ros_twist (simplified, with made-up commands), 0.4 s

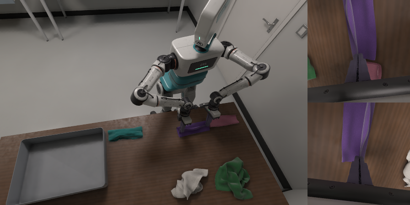R 424 -215 851, 33 -4 -94, 94 -11 34, 2. L 449 -10 850, 33 -4 -94, -93 11 -34, 2. Base. Camera 688 -613 1888, -46 24 -86, 37 93 6

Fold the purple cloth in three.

right_twist: {linear: {x: -0.049, y: 0.007, z: -0.061}, angular: {x: -0.02, y: -0.21, z: 0.00}}
right_gripper: {position: 0.001}
left_twist: {linear: {x: -0.049, y: 0.005, z: -0.060}, angular: {x: -0.02, y: -0.20, z: 0.00}}
left_gripper: {position: 0.002}
cmd_vel: {linear: {x: 0.000, y: 0.000}, angular: {z: 0.000}}
